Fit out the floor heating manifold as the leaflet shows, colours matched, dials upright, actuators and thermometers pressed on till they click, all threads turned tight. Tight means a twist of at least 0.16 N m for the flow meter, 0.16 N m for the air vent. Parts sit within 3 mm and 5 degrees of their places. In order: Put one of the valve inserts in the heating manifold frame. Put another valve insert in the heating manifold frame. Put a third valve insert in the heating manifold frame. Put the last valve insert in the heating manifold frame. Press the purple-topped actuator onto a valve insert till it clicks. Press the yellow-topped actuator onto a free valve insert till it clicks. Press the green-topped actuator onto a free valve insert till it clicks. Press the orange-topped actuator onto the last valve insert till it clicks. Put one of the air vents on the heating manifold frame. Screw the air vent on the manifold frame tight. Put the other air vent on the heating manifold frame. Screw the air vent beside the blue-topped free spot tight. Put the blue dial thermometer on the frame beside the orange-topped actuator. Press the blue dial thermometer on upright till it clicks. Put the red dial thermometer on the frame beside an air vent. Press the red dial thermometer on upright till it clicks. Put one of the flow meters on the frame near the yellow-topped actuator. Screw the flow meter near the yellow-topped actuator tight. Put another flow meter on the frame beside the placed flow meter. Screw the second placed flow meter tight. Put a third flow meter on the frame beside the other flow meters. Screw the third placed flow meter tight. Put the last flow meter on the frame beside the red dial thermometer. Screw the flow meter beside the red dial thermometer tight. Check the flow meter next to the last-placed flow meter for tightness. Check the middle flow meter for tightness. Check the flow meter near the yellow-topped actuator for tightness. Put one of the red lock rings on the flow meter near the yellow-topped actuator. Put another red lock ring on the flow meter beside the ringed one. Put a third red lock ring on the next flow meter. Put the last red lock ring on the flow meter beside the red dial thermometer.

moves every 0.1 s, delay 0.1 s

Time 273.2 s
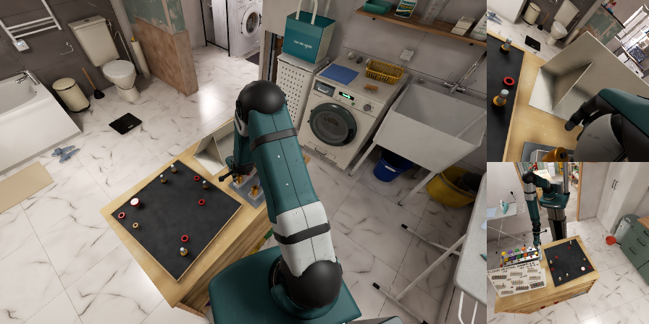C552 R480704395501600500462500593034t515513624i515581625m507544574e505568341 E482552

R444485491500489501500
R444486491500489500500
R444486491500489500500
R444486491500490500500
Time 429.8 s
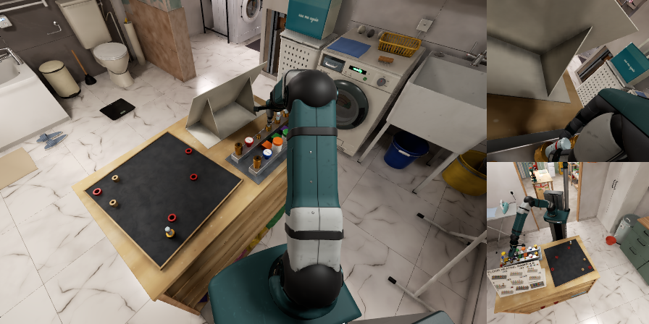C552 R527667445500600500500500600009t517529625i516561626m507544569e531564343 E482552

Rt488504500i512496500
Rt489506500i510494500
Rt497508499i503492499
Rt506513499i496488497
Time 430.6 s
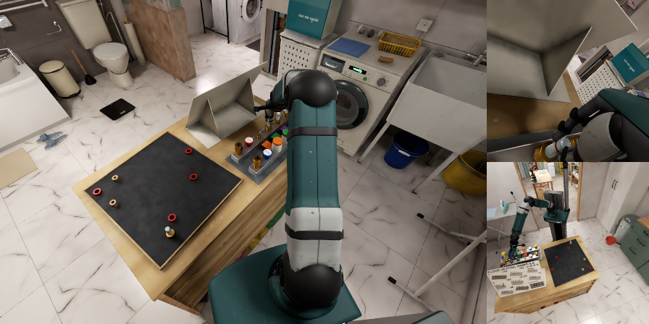C552 R527667445500600500500500600000t507536625i525553626m507544569e531564343 E482552

Rt513512496
Rt513514495i496487493
Ri496486493
Rt513516494i496486493
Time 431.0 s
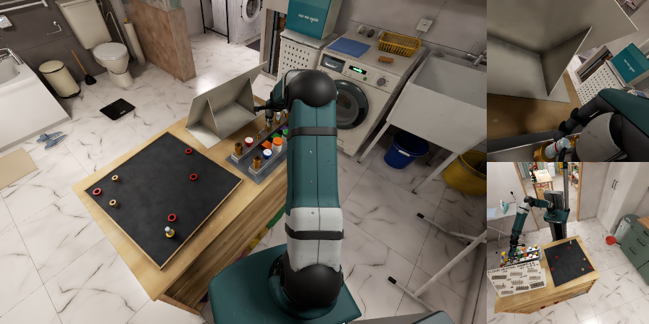C552 R527667445500600500500500600001t509534625i523555625m507544569e531564343 E482552

Rt512517494
hold
Rt505500500i496502500
Rt504497500i496504500
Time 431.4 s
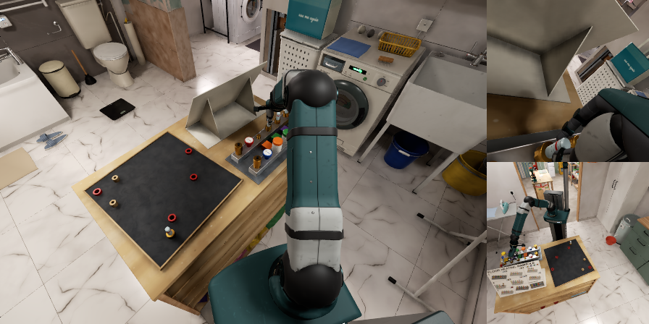C552 R527667445500600500500500600003t513532625i519556626m507544569e531564343 E482552

Rt504496500i497505500
Rt500497500i501503500
Rt494499500i507501500
Rt489503500i511497500
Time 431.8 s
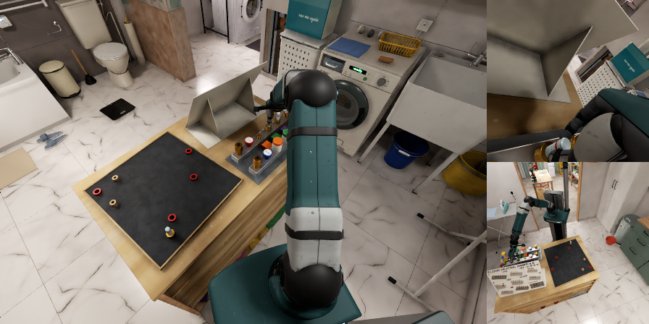C552 R527667445500600500500500600009t515528625i518562626m507544569e531564343 E482552

Rt487506500i511495500
Rt493507499i506493499
Rt502511499i498490498
Rt510514497i493485495
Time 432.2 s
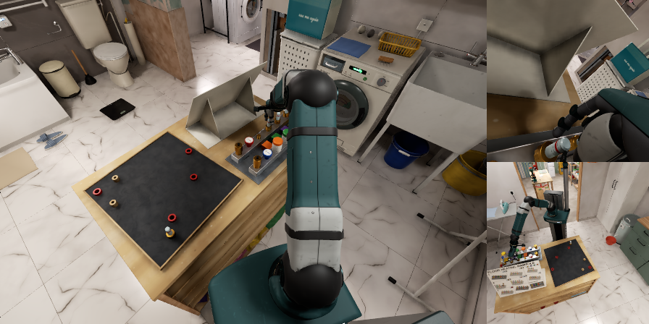C552 R527667445500600500500500600000t504535624i528554625m507544569e531564343 E482552

Rt513515497i493484494
Rt514510498i495489496
hold
Rt514511497i494489495
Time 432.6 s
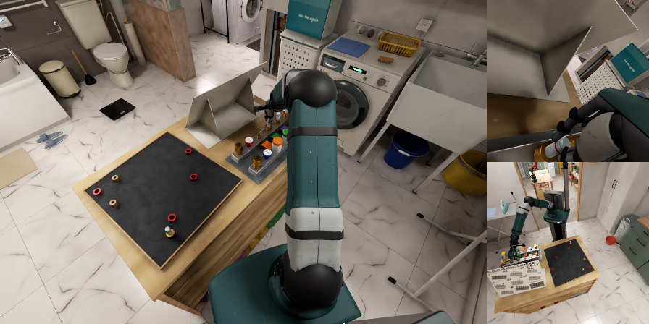C552 R527667445500600500500500600000t507536625i526552625m507544569e531564343 E482552

Rt513513496i494488494
R500501500t513514495i495487493
Rt513516494
hold
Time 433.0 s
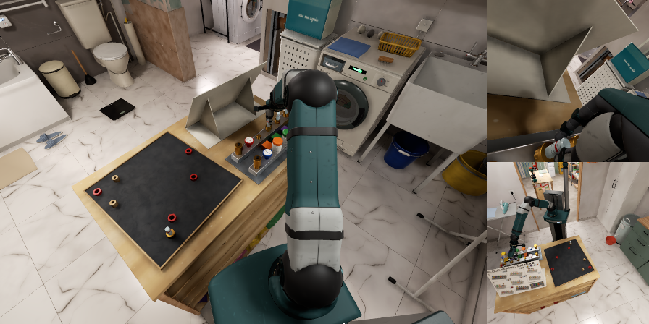C552 R527667445500600500500500600002t511533625i520556626m507544569e531564344 E482552

Ri499484494
Rt509518494
Rt504498500i497502500
Rt503495500i500505500
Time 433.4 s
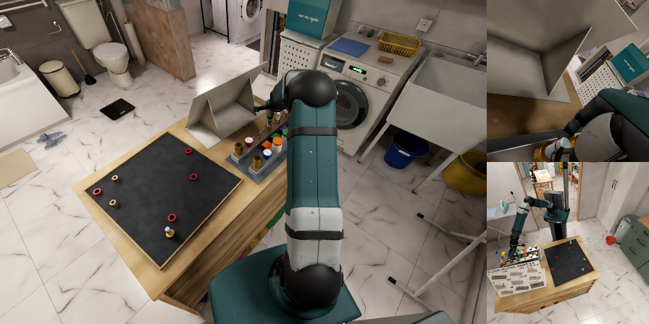C552 R527667445500600500500500600004t515532625i516558626m507544569e531564344 E482552

Rt501496499
Rt496498500i505503500
Rt490502500i510499500
Rt487505500i512495500
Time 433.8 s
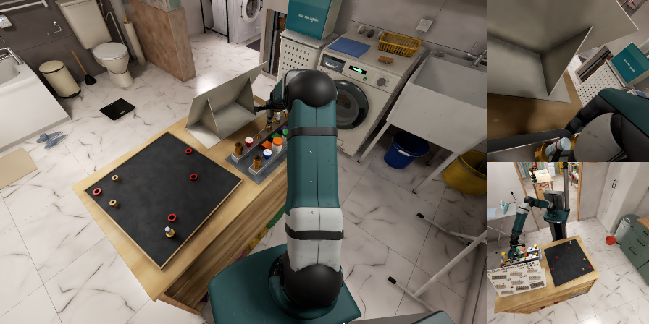C552 R527667445500600500500500600009t513528625i520562626m507544569e531564344 E482552

Rt490507499i508493499
Rt499509499i501491498
Rt508513498i495487496
Rt513515498i493484495
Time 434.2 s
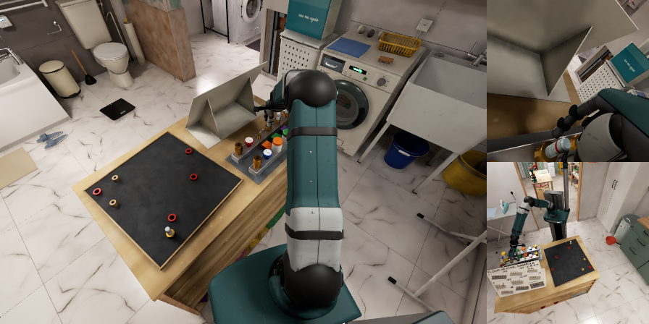C552 R527667445500600500500500600000t504536624i527554625m507544569e531564344 E482552

Rt514510498i494489496
hold
Rt513511497i494489495
Rt513513496
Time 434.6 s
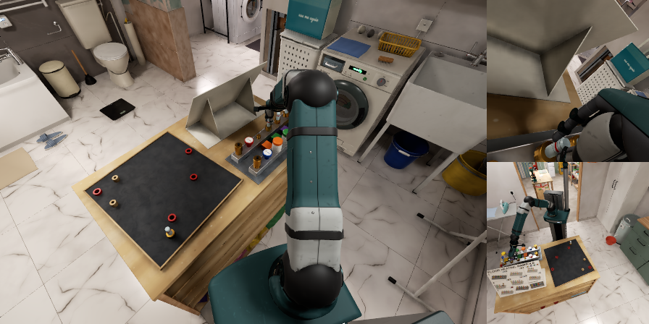C552 R527667445500600500500500600000t508535625i524553626m507544569e531564344 E482552

Rt513514495i496487494
Rt513516494
Ri497486493
Rt511518494i498485493
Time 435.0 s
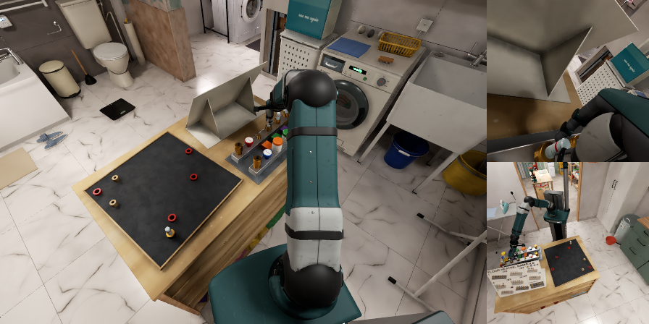C552 R527667445500600500500500600002t511533625i520555626m507544569e531564343 E482552

hold
Rt503500500i498501500
Rt502497500i499504500
Rt500496500i499505500
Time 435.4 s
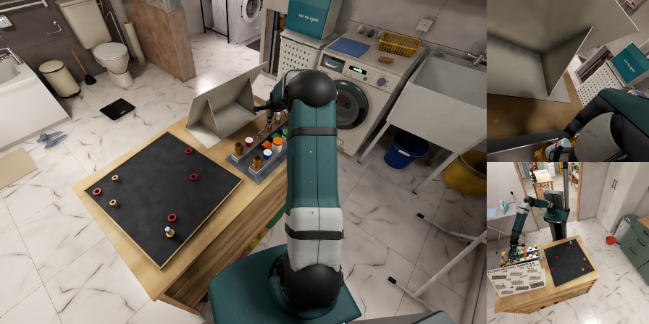C552 R527667445500600500500500600004t517532625i516558626m507544569e531564344 E482552

Rt497497499i503503499
Rt492499500i508500500
R500500500t488503499i512497500
Rt489506500i511495500
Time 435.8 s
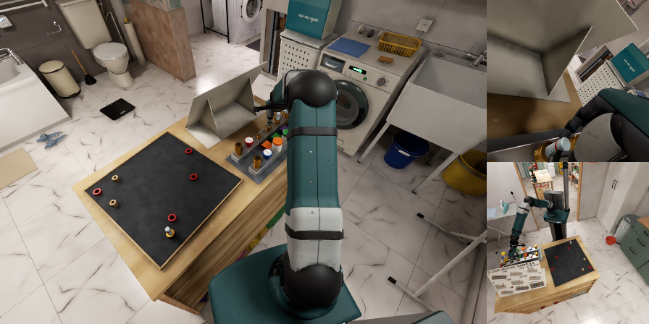C552 R527667445500600500500500600008t510529625i523561626m507544569e531564344 E482552

Rt495508499i505493499
Rt504512499i497489497
Rt511515497i492484495
Rt514510499
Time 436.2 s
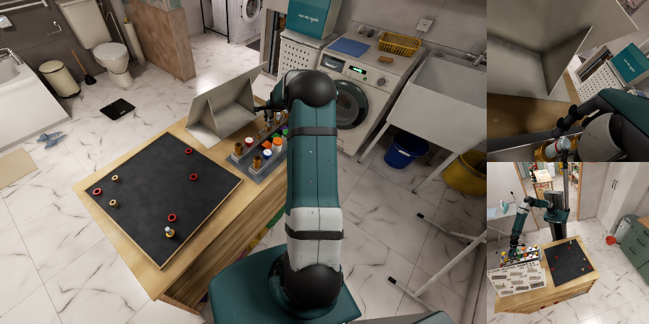C552 R527667445500600500500500600000t506537624i526553625m507544569e531564344 E482552

Rt514510498i495489496
hold
Rt513512497i496489495
Rt513514495i495488494
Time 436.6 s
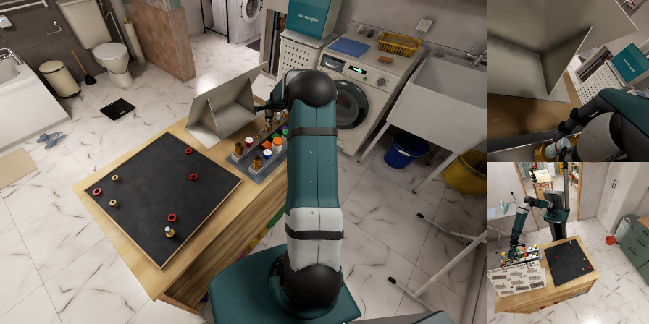C552 R527667445500600500500500600000t508535625i524553625m507544569e531564344 E482552

hold
Rt513516494i496486493
hold
Ri499485494
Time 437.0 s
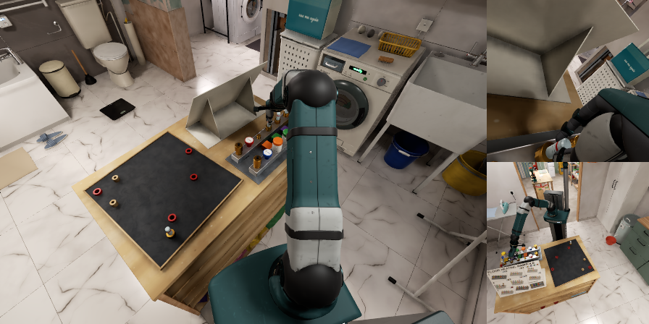C552 R527667445500600500500500600003t514532625i518556626m507544569e531564344 E482552

Rt503500499i498501500
Rt501498499i498503500
Rt499495500i499505500
Rt498496500i501504500
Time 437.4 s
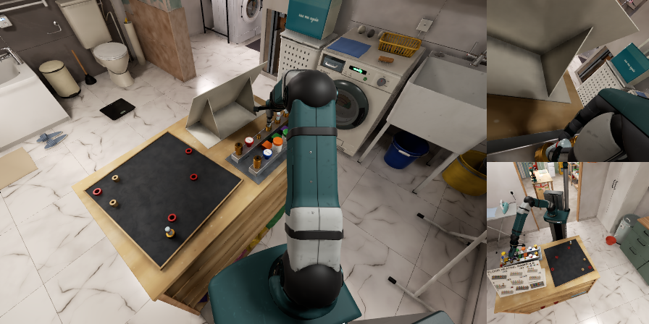C552 R527667445500600500500500600006t518531624i516559626m507544569e531564344 E482552

Rt493498500i506502500
Rt488502500i510498500
R500500500t487506500i511495500
Rt492507500i507493500
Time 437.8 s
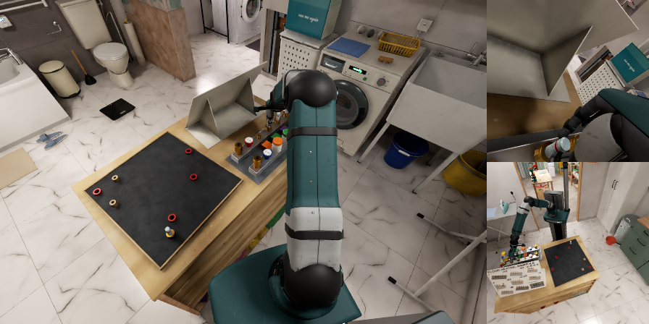C552 R527667445500600500500500600008t509529625i523561626m507544569e531564344 E482552

Rt501510499i500491498
Rt509514498i494486496
Rt513515497i493484494
Rt514510498i495489496
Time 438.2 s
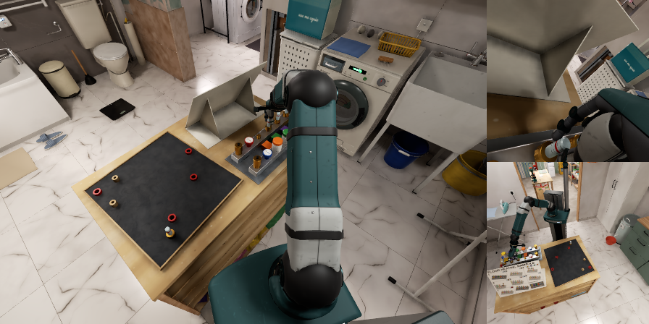C552 R527667445500600500500500600000t506537624i526553625m507544569e531564344 E482552

hold
Rt514511497i495489495
Rt513512496i495488494
Rt513514495i495487493
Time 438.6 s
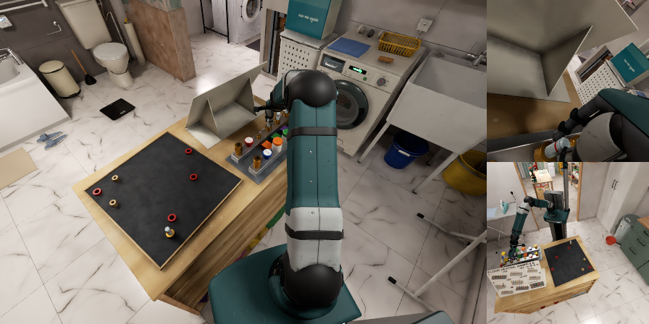C552 R527667445500600500500500600000t507535625i524554626m507544569e531564344 E482552

Rt513515494
Rt513516494
hold
Rt511518494
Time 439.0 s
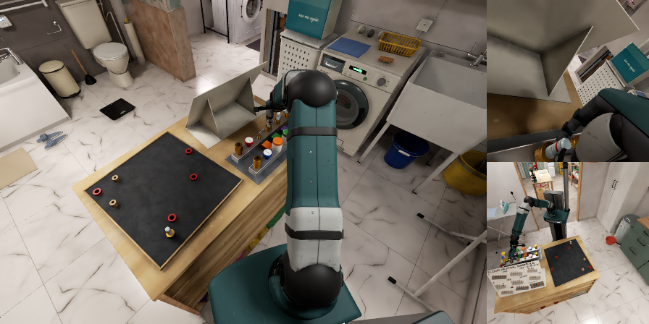C552 R527667445500600500500500600002t511533624i519556625m507544569e531564344 E482552

Rt506499500i497502500
Rt505496500i496505500
Rt504495500i497505500
Rt497497500i502503500
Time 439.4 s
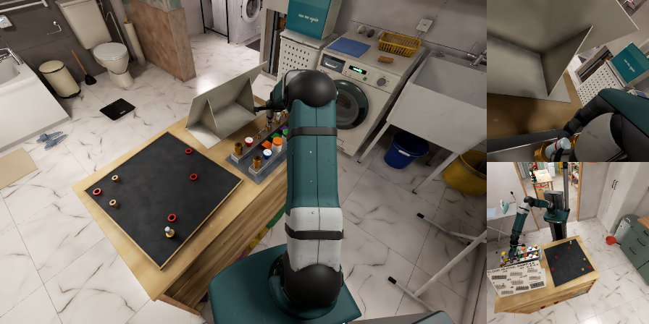C552 R527667445500600500500500600008t517529625i516561626m507544569e531564344 E482552

Rt491500500i509500500
Rt488505500i512496500
Rt489506500i510494500
Rt497509500i503492499
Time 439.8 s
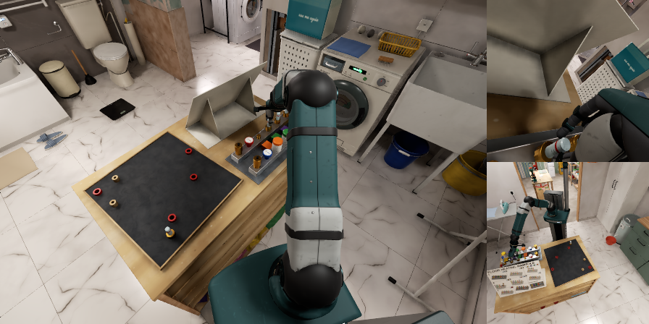C552 R527667445500600500500500600006t507530625i526560626m507544569e531564344 E482552

Rt506512499i496488497
Rt512516497i492484494
Rt514510498i494488496
Rt514510498i495489496
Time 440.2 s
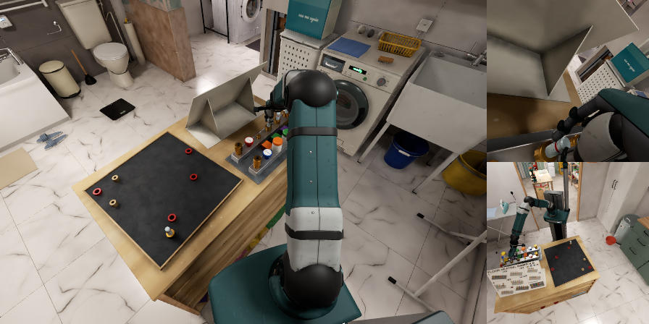C552 R527667445500600500500500600000t506537625i525553625m507544569e531564344 E482552

Rt514510497i496489495
Rt513512496
R500501500t513514495i496487493
Rt513515494i496487493
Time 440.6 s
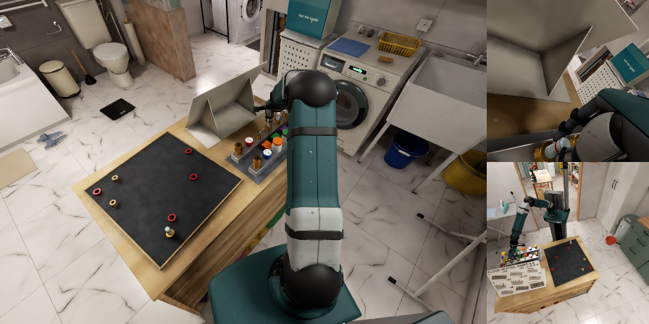C552 R527667445500600500500500600000t509534625i524554625m507544569e531564344 E482552

Rt513516494i496486493
Rt512517494
Ri498485494
Rt506500500i496502500
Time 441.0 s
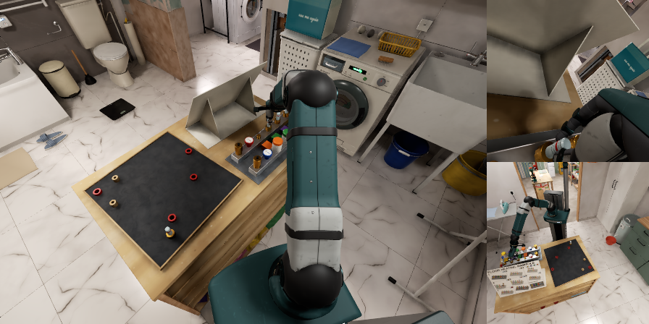C552 R527667445500600500500500600002t512532625i519556625m507544569e531564344 E482552

Rt505497500i496505500
Rt503496500i497506500
Rt499497500i501504500
Rt493499500i507501500
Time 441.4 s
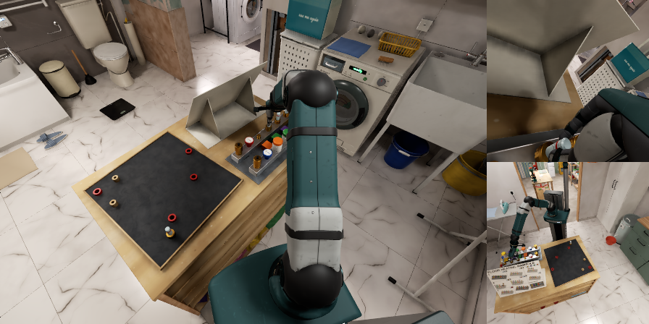C552 R527667445500600500500500600008t517529625i516561625m507544569e531564344 E482552

Rt489503500i511497500
Rt488506500i511494500
Rt494507500i506493500
Rt502511499i498489498
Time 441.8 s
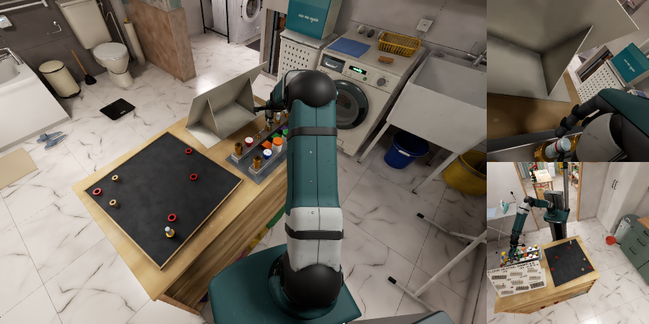C552 R527667445500600500500500600004t505532625i528558626m507544569e531564344 E482552

Rt510514497i493485495
Rt512515497i492484494
Rt514510498i495489496
hold
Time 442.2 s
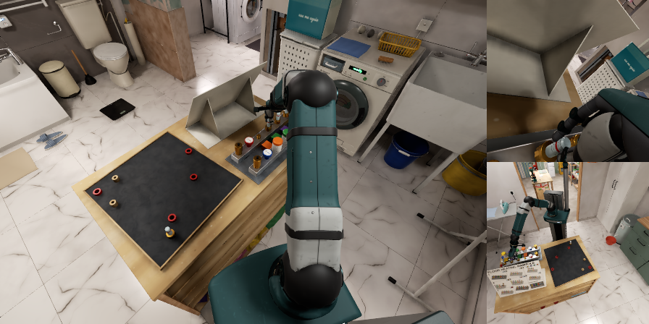C552 R527667445500600500500500600000t506536625i524553626m507544569e531564344 E482552

Rt514512497i497489495
Rt513513496i495488494
Rt513514495i495487493
Rt513516494
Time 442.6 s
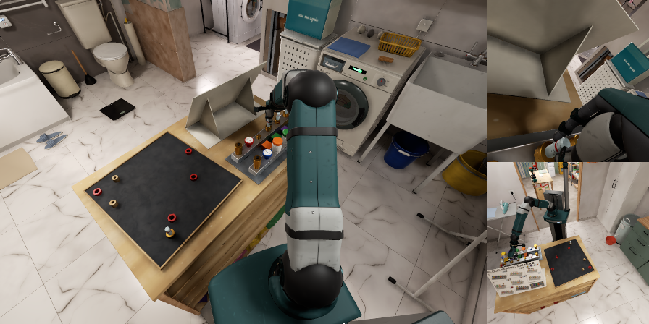C552 R527667445500600500500500600002t510533625i520556626m507544569e531564344 E482552

hold
Rt510518493
hold
Rt503498500i497502500
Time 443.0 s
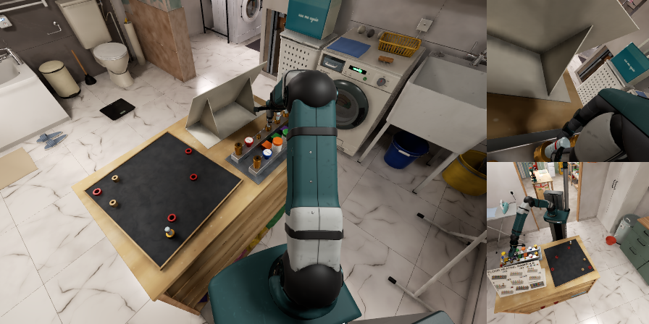C552 R527667445500600500500500600003t514532625i519557626m507544569e531564344 E482552

Rt503496500i497505500
Rt502496500i498505500
Rt496498500i504503500
Rt490501500i509499500
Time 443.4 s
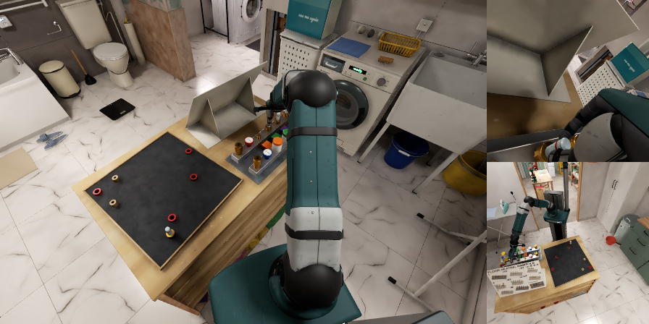C552 R527667445500600500500500600009t516529625i516561626m507544569e531564344 E482552

Rt487505500i511495500
Rt491507499i509494499
Rt499509499i502491498
Rt508513498i495487496
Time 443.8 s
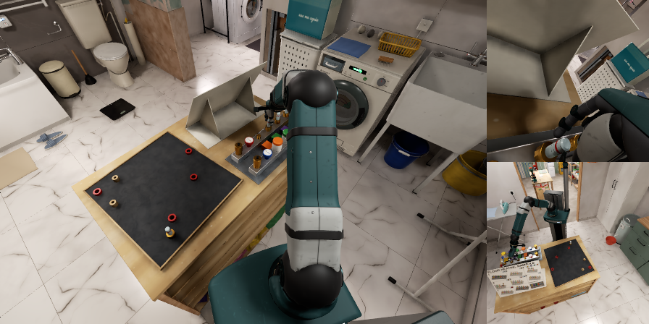C552 R527667445500600500500500600000t504534624i528555625m507544569e531564344 E482552

Rt512515497i492484495
R500500500t514510498i494489496
hold
Rt513511497
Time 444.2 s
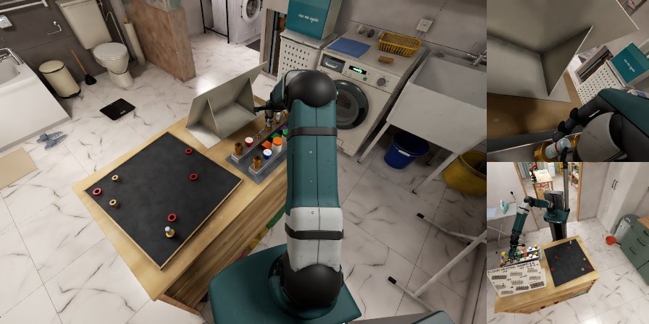C552 R527667445500600500500500600000t507535625i524553625m507544569e531564344 E482552

Rt513513496
Rt513514495i496488494
Rt513515495i496487494
Rt513516494i496486493
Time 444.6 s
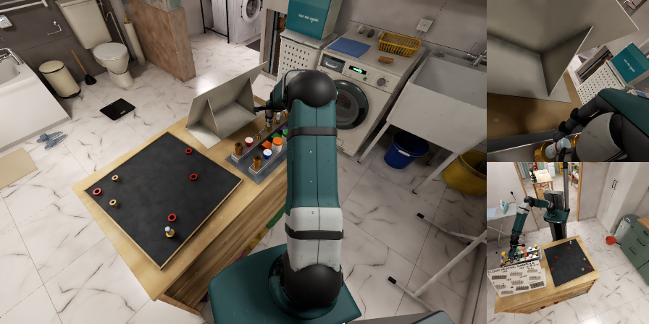C552 R527667445500600500500500600000t509534624i523554625m507544569e531564344 E482552

hold
hold
Rt504499500i496502500
Rt503496500i496505500
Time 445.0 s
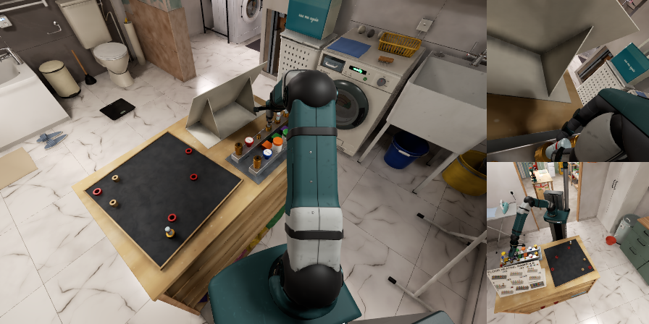C552 R527667445500600500500500600003t515532625i519557626m507544569e531564344 E482552

Rt502496500i497506500
Rt498497500i502503500
Rt492500500i508500500
R500500500t487504500i511496500
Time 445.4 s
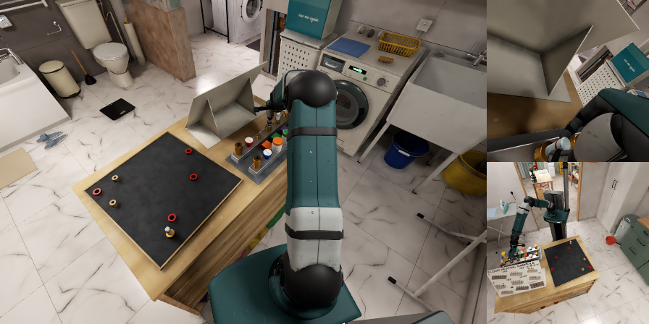C552 R527667445500600500500500600009t514528625i519562626m507544569e531564344 E482552

Rt488506500i510494500
Rt495508499i504493499
Rt505511498i498489497
Rt512515498i493485495
